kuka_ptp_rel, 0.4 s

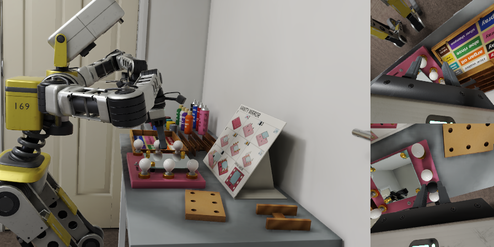R joints 93 52 -78 129 -94 98 81, 378 -179 148, 25 -3 -97, -10 -100 0, 25. L joints 120 49 -102 130 -68 86 -151, 310 158 163, 0 1 -100, 75 66 0, 52. Torso joints 310. Base. Camera 205 -1303 430, 21 96 -18, 98 -19 8

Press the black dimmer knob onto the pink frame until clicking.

R: PTP_REL {A1 1.83, A2 -16.21, A3 -0.37, A4 2.32, A5 2.09, A6 0.73, A7 10.08}
R: GRIP(0.0)
